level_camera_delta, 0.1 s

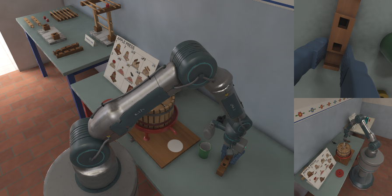R 344 883 578, 0 100 0, -78 0 62, 27. Base. Camera 904, -1 66 75, 100 2 0

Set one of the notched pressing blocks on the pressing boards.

R496469503500500500474 B500500500
